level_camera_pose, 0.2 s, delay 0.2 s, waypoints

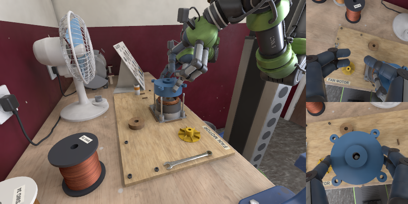R 55 176 521, -55 82 -15, -26 0 97, 101, tips 0 -61 146, 12 57 147, -12 57 147. L 51 103 364, -55 82 -17, -42 -10 90, 26, tips 0 22 129, 12 -21 131, -12 -21 131. Base. Camera 322, -2 44 90, 100 3 0
R514544380445582485474500597101t500500500i500500500m500500500 L513526341445582483458490590026t500500500i500500500m500500500 B500500500

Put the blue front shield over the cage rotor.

R514545380445582485474500597085t500514502i500488501m500488501 L513526341445582483458490590025t500499500
